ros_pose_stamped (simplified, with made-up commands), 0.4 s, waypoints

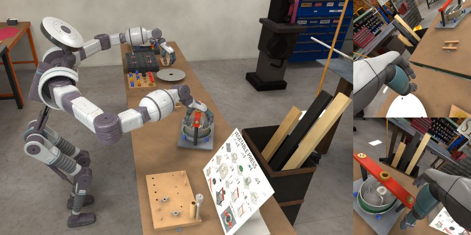R 795 -457 177, 2 7 -100, 98 -19 0, 119, tips 22 -14 152, 29 129 154, 6 130 154. L 883 415 193, 0 1 -100, -71 71 0, 16, tips 21 -40 153, 30 -76 155, 6 -76 155. Base. Camera 208 -1744 1107, 28 79 -54, 95 -32 3
right_pose: {position: {x: 0.7949, y: -0.4571, z: 0.1767}, orientation: {x: -0.772, y: -0.635, z: -0.027, w: 0.020}}
right_gripper: {position: 0.1190}
right_thumb: {thumb_x: 0.0216, thumb_y: -0.0139, thumb_z: 0.1516}
right_index: {index_x: 0.0295, index_y: 0.1293, index_z: 0.1536}
right_middle: {middle_x: 0.0059, middle_y: 0.1303, middle_z: 0.1544}
left_pose: {position: {x: 0.8827, y: 0.4150, z: 0.1932}, orientation: {x: -0.381, y: 0.924, z: 0.002, w: 0.002}}
left_gripper: {position: 0.0159}
left_thumb: {thumb_x: 0.0212, thumb_y: -0.0397, thumb_z: 0.1533}
left_index: {index_x: 0.0298, index_y: -0.0761, index_z: 0.1549}
left_middle: {middle_x: 0.0058, middle_y: -0.0759, middle_z: 0.1546}
base: {forward: 0.0000, left: 0.0000, turn_left: 0.000}

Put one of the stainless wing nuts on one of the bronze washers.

right_pose: {position: {x: 0.7657, y: -0.4912, z: 0.1787}, orientation: {x: -0.722, y: -0.691, z: -0.024, w: 0.018}}
right_gripper: {position: 0.0972}
right_thumb: {thumb_x: 0.0217, thumb_y: 0.0032, thumb_z: 0.1530}
right_index: {index_x: 0.0295, index_y: 0.1158, index_z: 0.1548}
right_middle: {middle_x: 0.0059, middle_y: 0.1193, middle_z: 0.1544}
left_gripper: {position: 0.0166}
left_thumb: {thumb_x: 0.0212, thumb_y: -0.0398, thumb_z: 0.1533}
left_index: {index_x: 0.0297, index_y: -0.0760, index_z: 0.1549}
left_middle: {middle_x: 0.0058, middle_y: -0.0765, middle_z: 0.1537}
